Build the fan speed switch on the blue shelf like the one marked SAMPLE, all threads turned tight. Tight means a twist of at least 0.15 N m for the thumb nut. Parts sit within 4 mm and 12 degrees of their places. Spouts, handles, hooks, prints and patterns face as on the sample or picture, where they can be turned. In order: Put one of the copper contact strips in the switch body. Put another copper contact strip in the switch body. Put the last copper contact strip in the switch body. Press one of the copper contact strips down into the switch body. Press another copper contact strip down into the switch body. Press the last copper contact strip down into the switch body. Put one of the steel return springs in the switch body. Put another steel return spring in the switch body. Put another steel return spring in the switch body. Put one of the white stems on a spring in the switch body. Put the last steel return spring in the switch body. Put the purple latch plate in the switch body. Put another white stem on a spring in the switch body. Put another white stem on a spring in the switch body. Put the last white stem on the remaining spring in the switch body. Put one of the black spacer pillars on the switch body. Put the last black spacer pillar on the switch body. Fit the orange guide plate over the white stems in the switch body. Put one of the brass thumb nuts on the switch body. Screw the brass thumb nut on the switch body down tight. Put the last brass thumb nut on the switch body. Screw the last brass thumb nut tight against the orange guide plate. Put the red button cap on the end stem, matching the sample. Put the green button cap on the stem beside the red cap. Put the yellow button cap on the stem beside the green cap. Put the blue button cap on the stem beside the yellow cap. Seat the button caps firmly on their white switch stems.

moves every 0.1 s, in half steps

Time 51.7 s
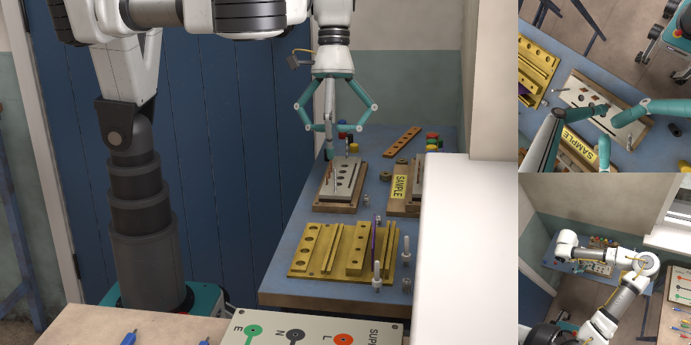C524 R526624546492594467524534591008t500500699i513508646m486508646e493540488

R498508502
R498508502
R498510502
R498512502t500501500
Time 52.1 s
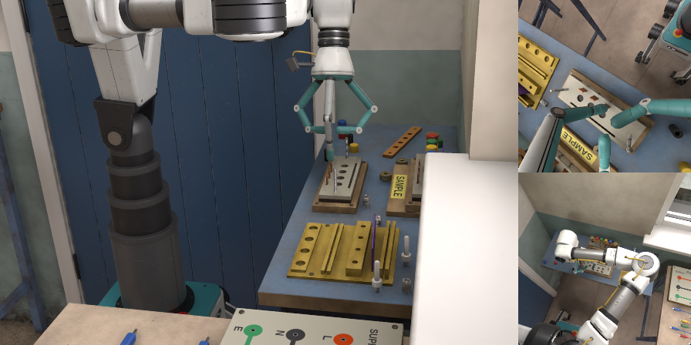C524 R526625546492594467524534591009t500499700i513508646m486508646e493541489

R498514500t500502500
R498514500
R500514500t500503500
R500516500500502502500
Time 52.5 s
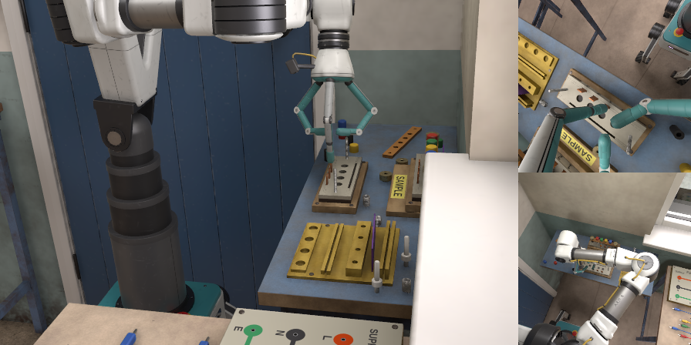C524 R526626546492594467524534591009t500499700i513508646m486508646e493541489

hold
hold
Rt500503500
R496516500
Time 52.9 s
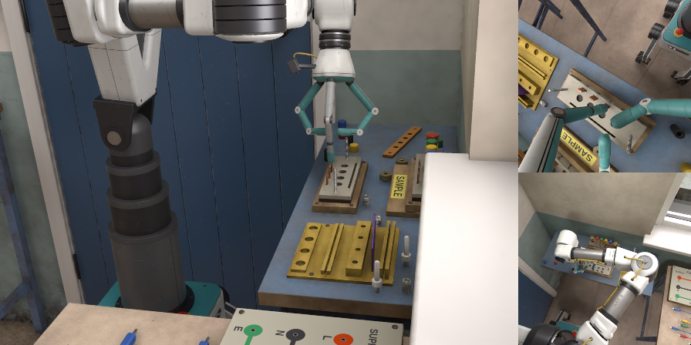C524 R526626546491594466524535590009t500499699i513508646m486508646e494541489

hold
Rt500503501
Rt500503501
hold
Rt500503500
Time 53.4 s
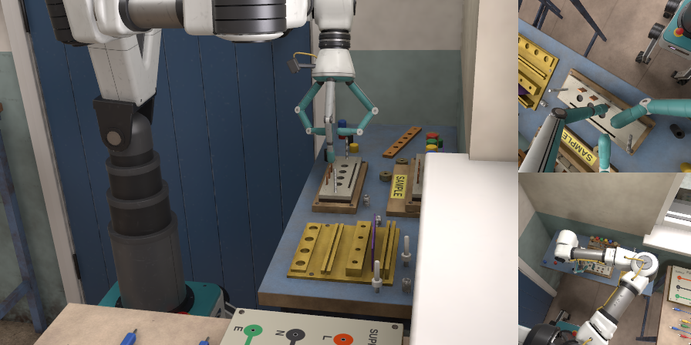C524 R526626546491594466524535590008t500500700i513508646m486508646e494541489

R496516498
R496514496
R496512494t500503500
R496506496
R496492498
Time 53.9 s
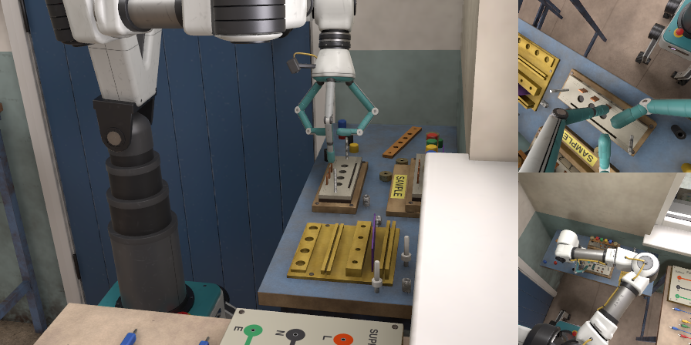C524 R526626545491594466524535591010t500502699i513508646m486508646e493541489

R496478500502500500500
R496464498512500496500t500500501
R496454498524500493500t500498500
R496458496536500491500
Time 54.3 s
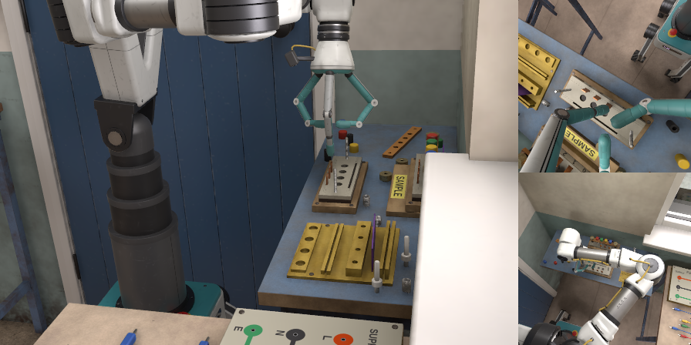C524 R526622545492595471525530592010t500502700i513508646m486508646e490540485

R496468496542500489500t500498499e420504422
R498474496542500489500t500499500
R498478498538500489500
R498484500526500493500
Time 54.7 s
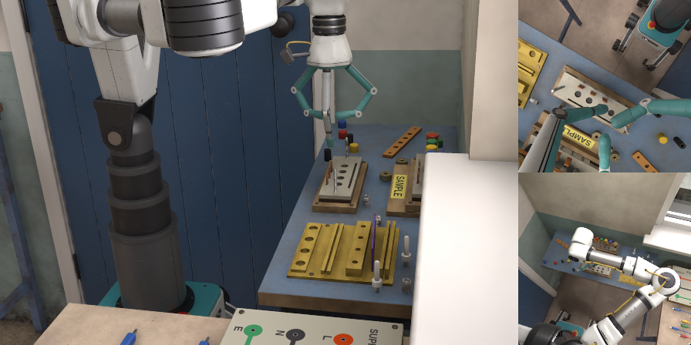C524 R526618545499600496526505597008t500500700i513508646m486508646e478541473

hold
hold
hold
hold
hold
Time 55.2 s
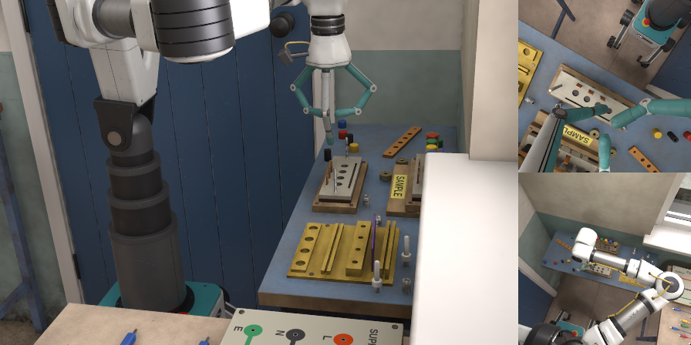C524 R526617546500600500526500597008t500500700i513508646m486508646e475541471

Rt500499500m500500501
Rt500486504i506503515m495503515
Rt500455508i525514540m475514540
Rt500429505i552530550m448530550
Rt500426497i561535535m439535535
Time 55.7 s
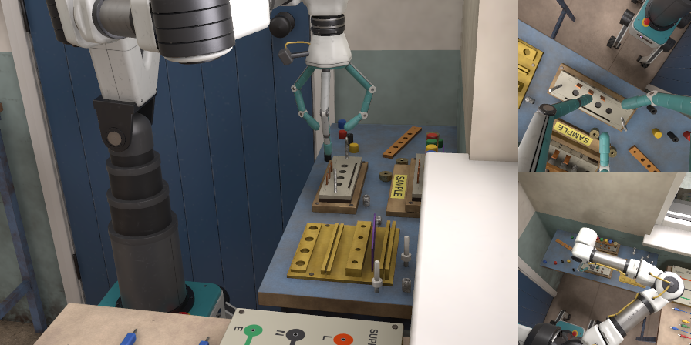C524 R526617546500600500526501597078t500456708i540523687m460523687e475541471

Rt500448491i542524513m458524513
Rt500475493i519511501m481511501
hold
hold
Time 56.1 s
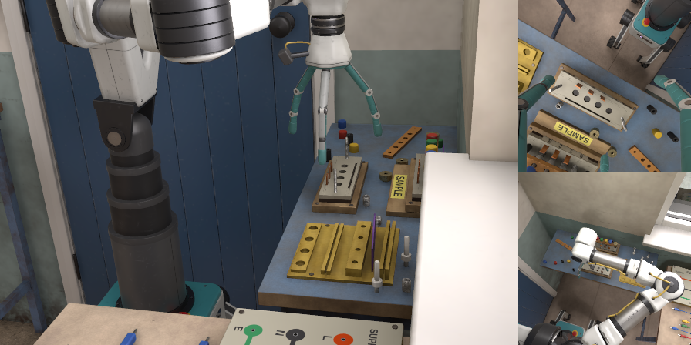C524 R526617546500600500526501597175t500404699i584548700m416548700e475541471

Rt500498498i502501498m498501498
Rt500506502i494497502m506497502
Rt500511503i491495503m509495503
Ri491495503m509495503
Rt500511503i491495503m509495503
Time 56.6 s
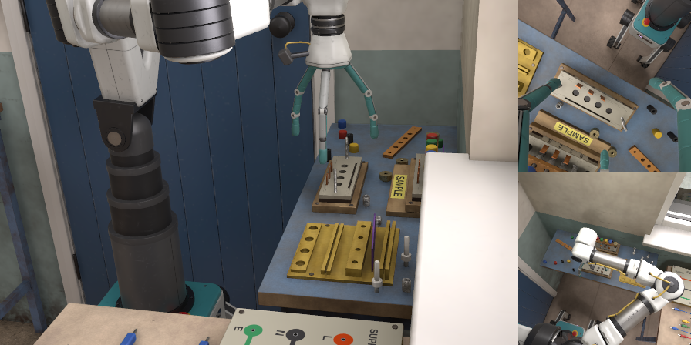C524 R526617546500600500526501597160t500414702i575543702m425544702e475541471

Rt500511503i491495503m509495503
Rt500511502i491495502m509495502
Rt500511502i491495502m509494502
Rt500511502i491495502m509494502
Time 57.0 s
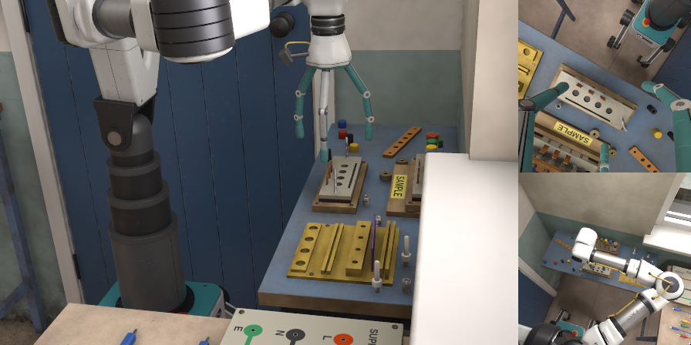C524 R526617546500600500526501597134t500429705i564537705m436537705e475541471

Rt500511502i491495502m509495502
Rt500511501i491495501m510495501
Rt500511501i491494501m510495501
R498498502t500511501i491494501m509495501
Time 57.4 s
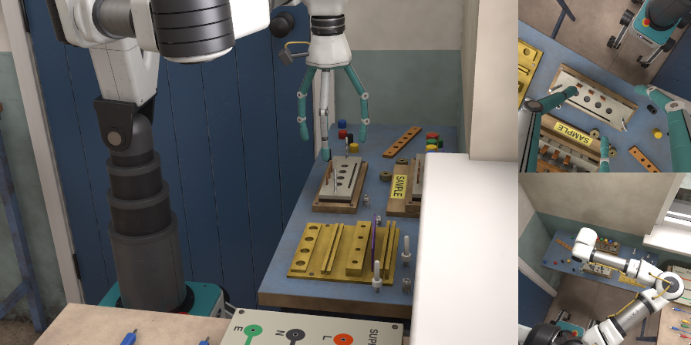C524 R526617546500600500526501597107t500443707i553531707m448530707e475541471

Rt500511501i491495501m509494501
R498496502t500527498i474485499m526485499
R500486500t500524498i475486499m524486499
R502478496500504500500t500520497i479488498m520488498
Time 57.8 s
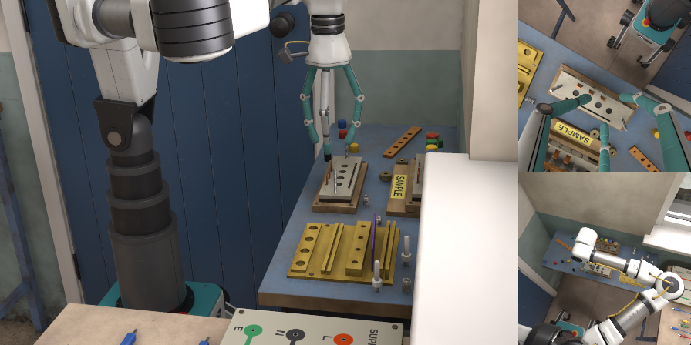C524 R526616546499600500526501597049t500470706i528516706m473516706e475541471

R510480482500512500500t500513495i487493496m512493496
R517490468500520500500t500510495i492495496m508495496
R527510447500532500500t500509496i493496496m507496496
R536528429500544500500t500504498i495497496m506497496
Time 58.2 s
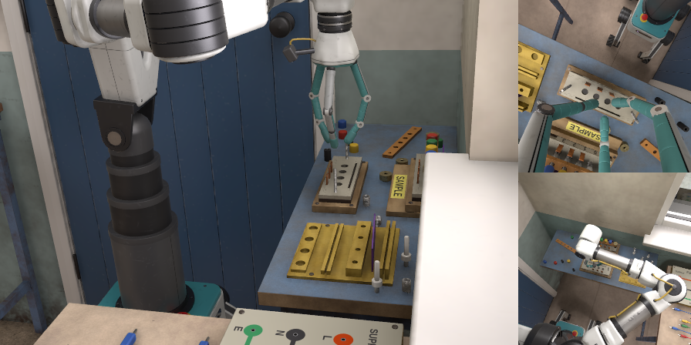C524 R529616540499600500537500593023t500483700i516509702m484509702e473541469

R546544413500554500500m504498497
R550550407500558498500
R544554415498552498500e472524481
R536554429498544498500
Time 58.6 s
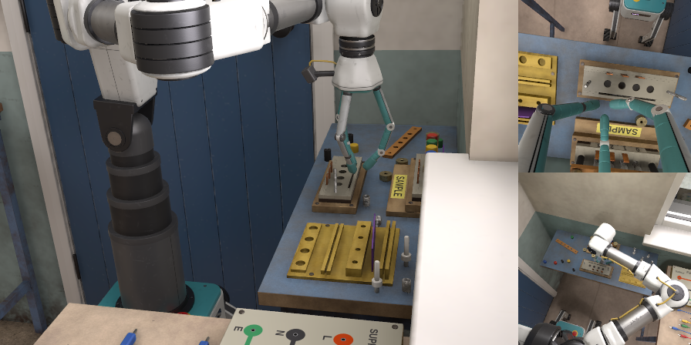C524 R537624526499600500563500578018t500484700i514508699m487508699e468545466

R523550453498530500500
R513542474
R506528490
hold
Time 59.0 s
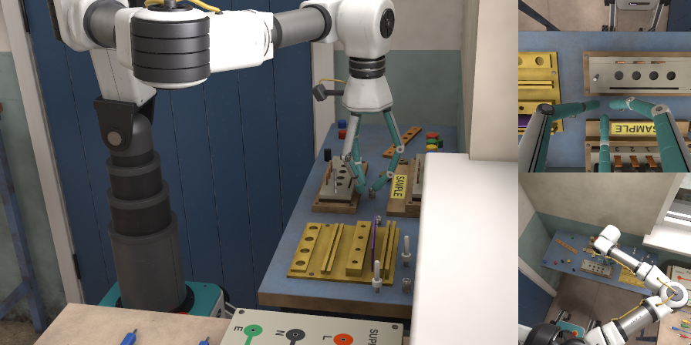C524 R539630521499600500570501571018t500484700i514508699m487508699e467548466

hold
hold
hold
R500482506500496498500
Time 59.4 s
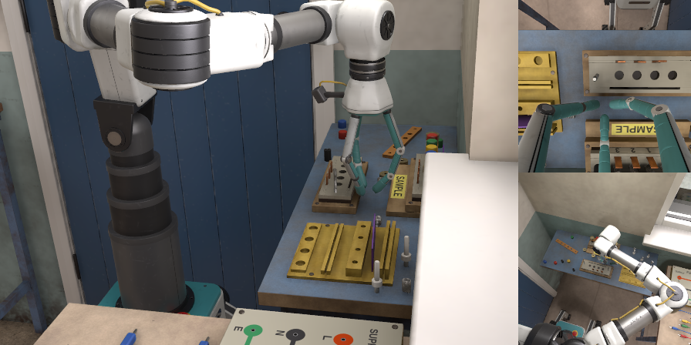C524 R539631521499600500570501571018t500484700i514508699m487508699e467548466

R504468512500488498500
R513464528500466500500
R521472547500444500500
R530484561500424500500e547492531
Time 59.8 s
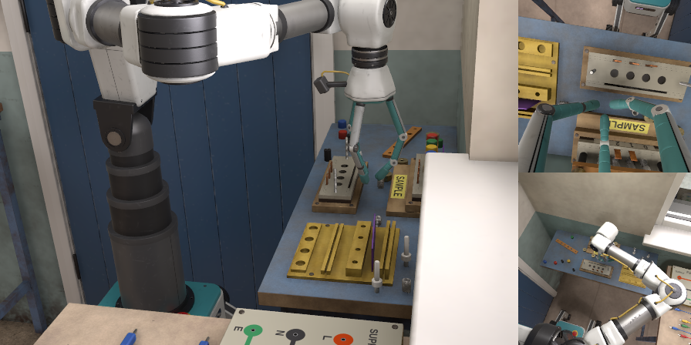C524 R542626525500600500555500583018t500484700i514508699m487508699e470547467

R532492569500414500500e553494537
R532500569500414500500e553498539
R530508565500420500500
R523520551500438500500
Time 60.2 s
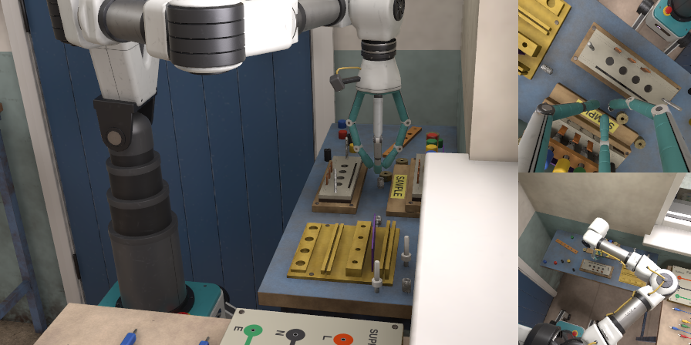C524 R547627535500600500513500599018t500484700i514508699m487508699e478546473

R515528532500460500500
R506524516
R502514508500492498500
hold
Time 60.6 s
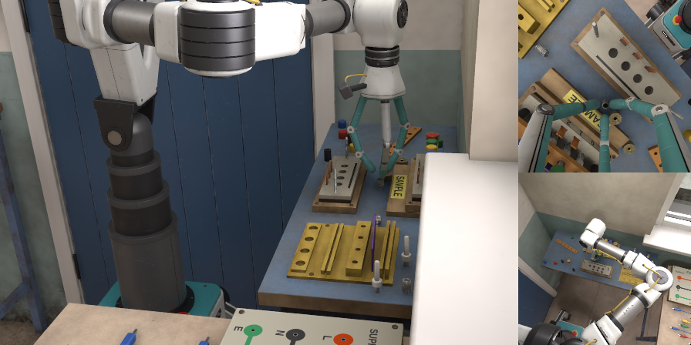C524 R549631538500600500500500600018t500484700i514508699m487508699e482548476

hold
hold
R498508500
R496518500
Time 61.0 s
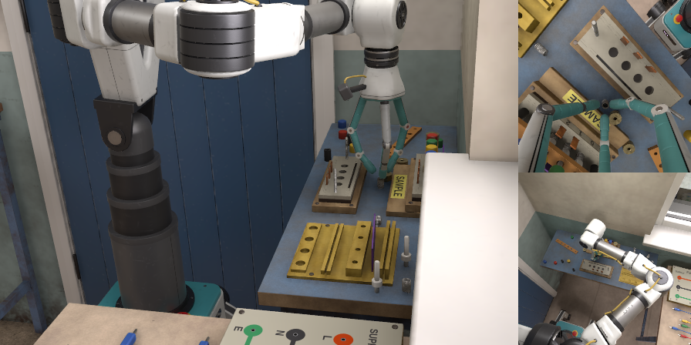C524 R549631538500600500500500600018t500484700i514508699m487508699e482549476

R496526500
R498528500
hold
hold
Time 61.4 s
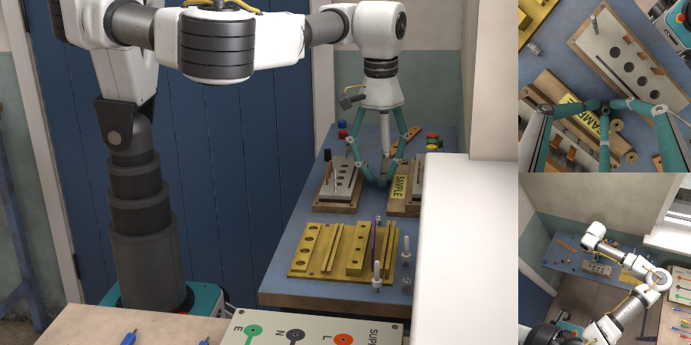C524 R548635538500600500500500600018t500484700i514508699m487508699e481551476

hold
R498500504
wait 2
Rt500507500i494497500m506497500
hold
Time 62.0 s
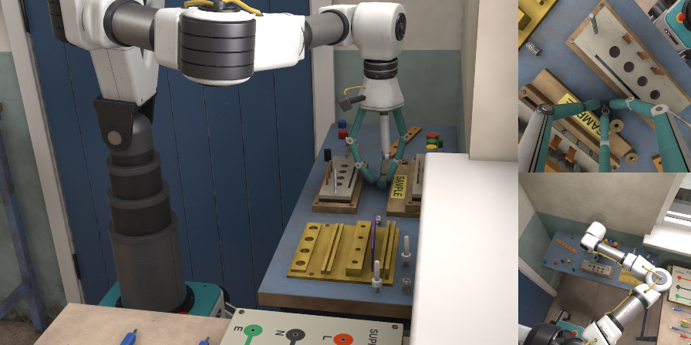C524 R548636538500600500500500600018t500485700i514508699m487508699e481551476

hold
Rt500503500i495497500m505497500
Rt500504499i492495499m507496499
Rt500506498i489494498m510494498
Rt500507497i487493496m512494496
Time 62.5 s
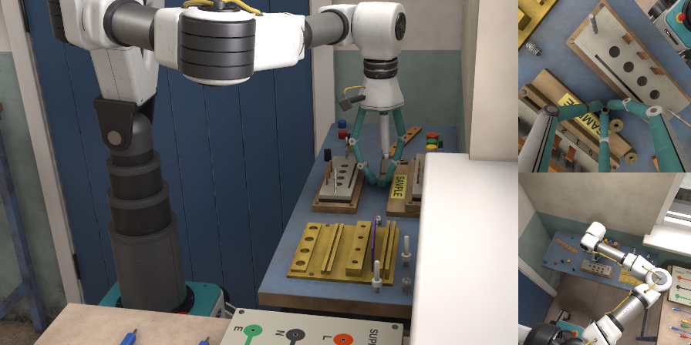C524 R548636538500600500500500600009t500490700i510505701m490505701e481551476

Rt500508497i485493494m513494495
Rt500509497i483492493m515494493
hold
hold
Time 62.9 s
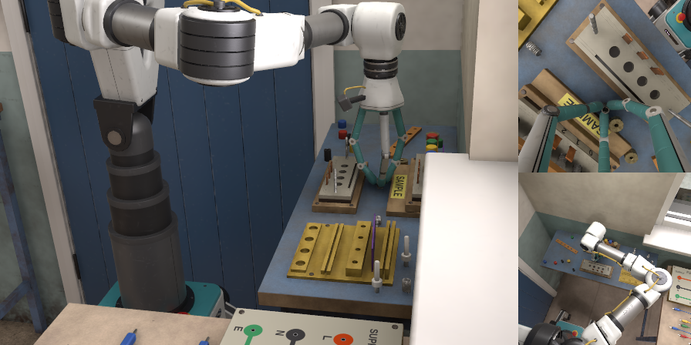C524 R548636538500600500500500600008t500491700i510505701m491504700e481551476

R498484502
R494468506
R484448516498496500500
R467438527498492500500e496468496
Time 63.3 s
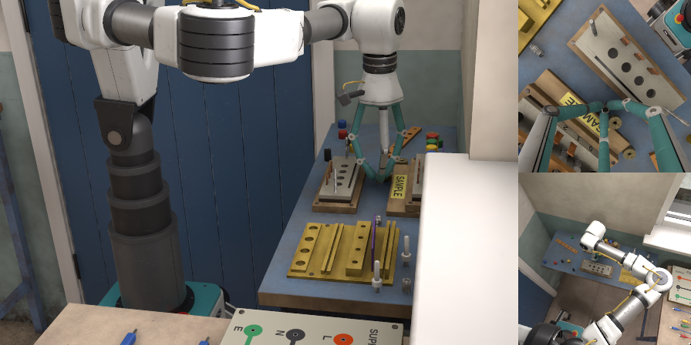C524 R548633538500600500500500600008t500491700i510505701m491504700e481550476

R445442545500486500500e494468496
R429454556500482500500
R427472556500482502500
R437488548500486502500
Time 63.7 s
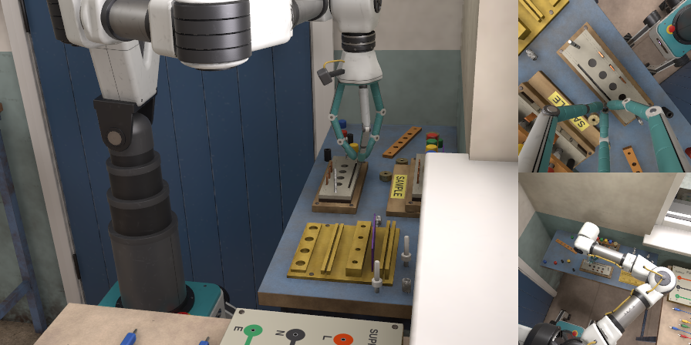C524 R540625545501600500492500600008t500491700i510505701m491504700e480545475

R457508535500490502500
R475520521
R488520512
hold
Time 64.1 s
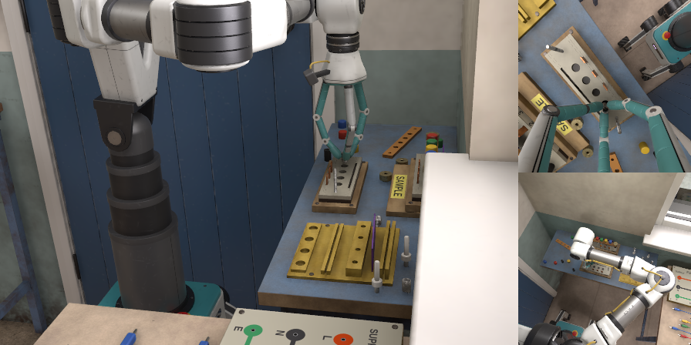C524 R533626550500600500487500599008t500491700i510505701m491504700e481546475

hold
hold
hold
R498500502
R498502502
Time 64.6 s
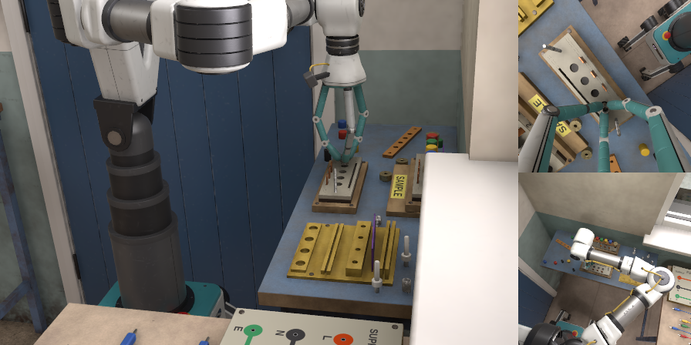C524 R533628550500600500487500599008t500491700i510505701m491504700e481547475

R498504502
hold
R498502502
hold
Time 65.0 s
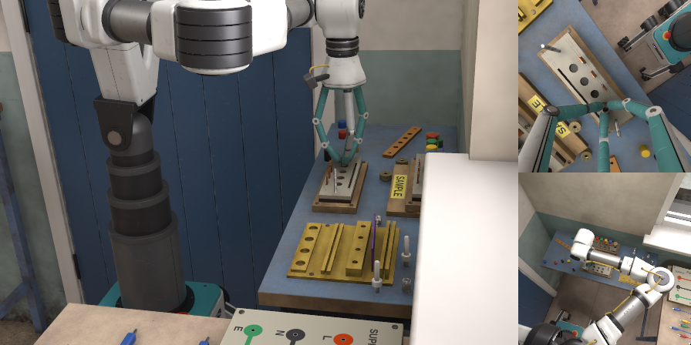C524 R533628550500600500487500599008t500491700i510505701m491504700e481547475

hold
R500498502
R500498504
hold
R498498506
hold
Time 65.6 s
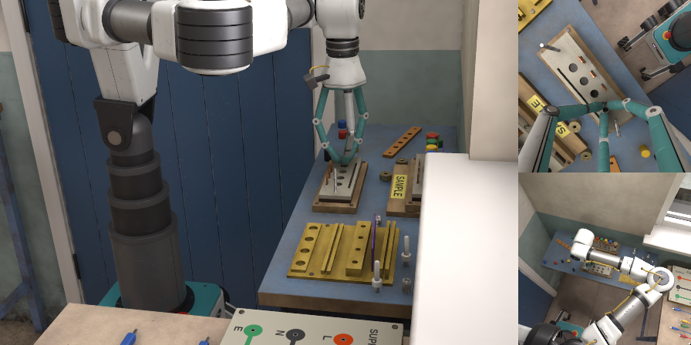C524 R533629550500600500487500599008t500491700i510505701m491504700e481547476

R496498502
R496498500
R496498498
R498498498
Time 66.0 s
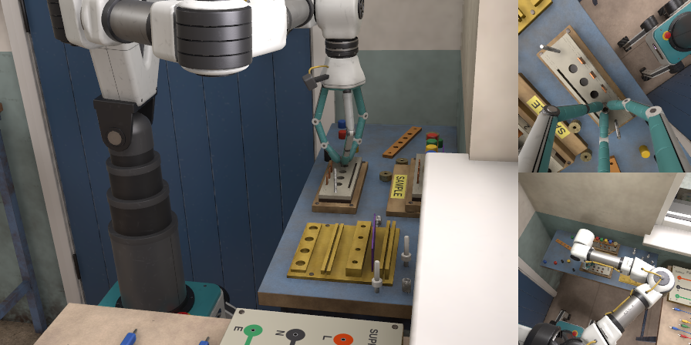C524 R532629550500600500487500599008t500491700i510505701m490504700e481548475

R502498500
hold
R502498506
hold
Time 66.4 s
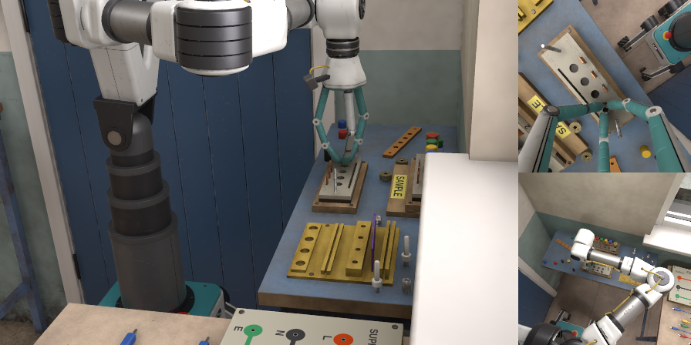C524 R533629550500600500487500599008t500491700i510505701m490504700e481548475

R498498508
R496498506
R494498502
hold
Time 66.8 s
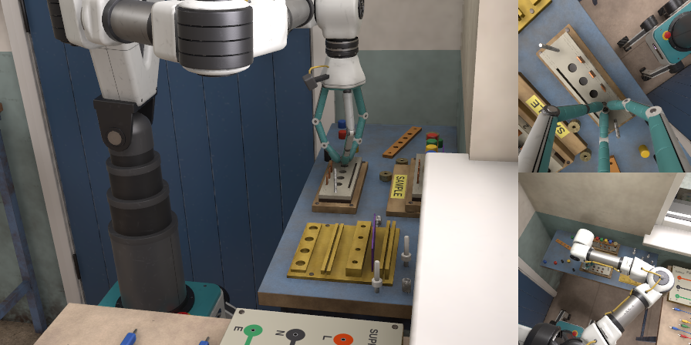C524 R533629550500600500487500599008t500491700i510505701m490504700e481548476

R498498500
R500500500
R500504502
R500506502
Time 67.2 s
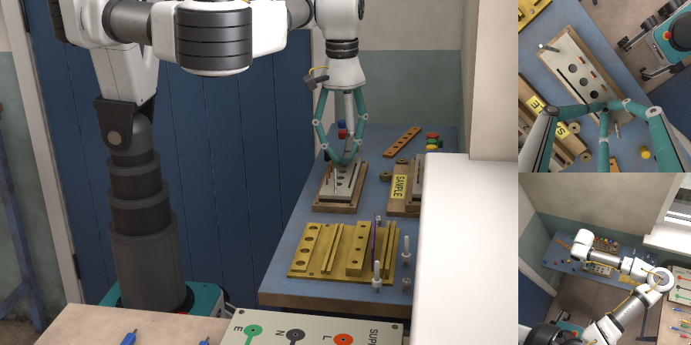C524 R533629550500600500487500599008t500491700i509505701m490504700e481548475

hold
hold
hold
hold
Rt500488500i504502500m493504500
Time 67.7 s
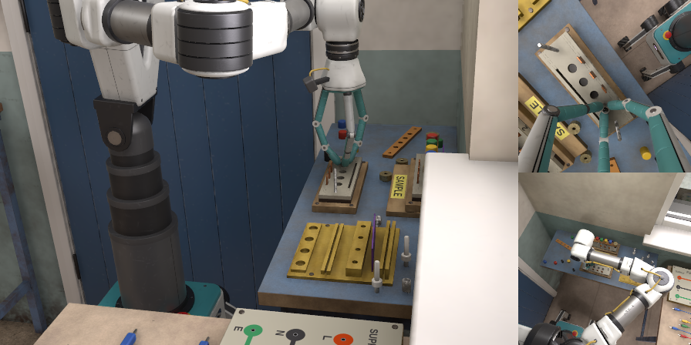C524 R533630550500600500487500599008t500491700i510505701m490504700e481548475

Rt500489499i505503500m489506500
Rt500490498i507504500m487507500
Rt500497500i504503500m494504500
Rt500503501i500500499m503499500
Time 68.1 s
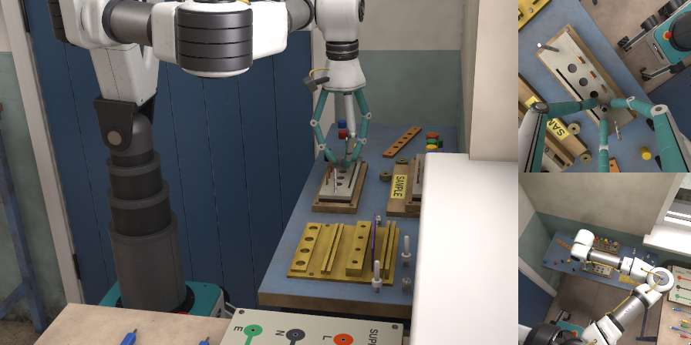C524 R533630550500600500487500599029t500480699i516509701m479511700e481548475

Rt500504501i498499499m507497500
Rt500504501m507497500
Rt500502500
hold
hold
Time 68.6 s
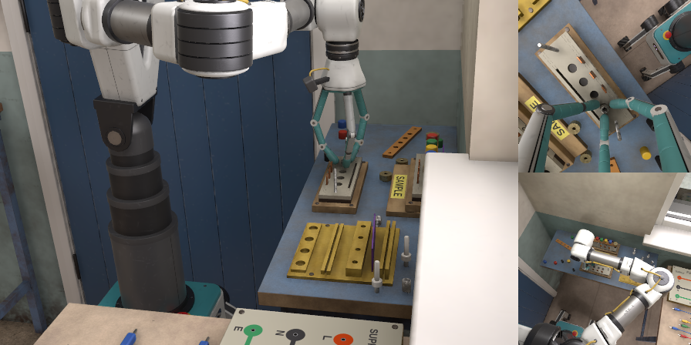C524 R533630550500600500487500599019t500485699i514508700m487507700e481548475

R500484500498504498500
R502472494494510496500
R506468482484526492500e504474504
R511476470474544487500e512472510
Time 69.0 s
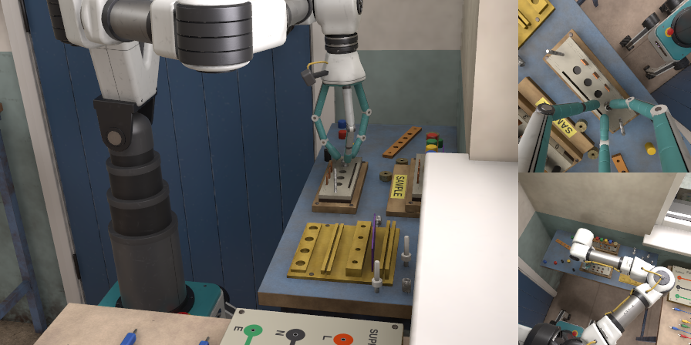C524 R534626548502600495495505600018t500485699i514508700m487507700e481546476

R515488462466560483500
R519496456460568481500
R521502455458572481500
R523504455457574479500
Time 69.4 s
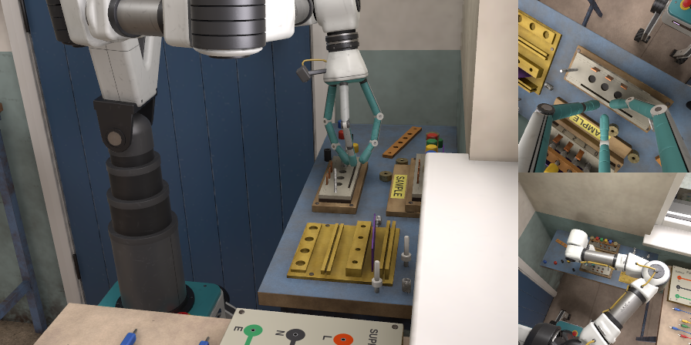C524 R536626540506597476527521594018t500485699i514508700m487507700e486543480

R523504457457574479500e549478555
R525506457457576479500e554450571
R525504455457576479500e552440575
R527506453457576479500e554444585
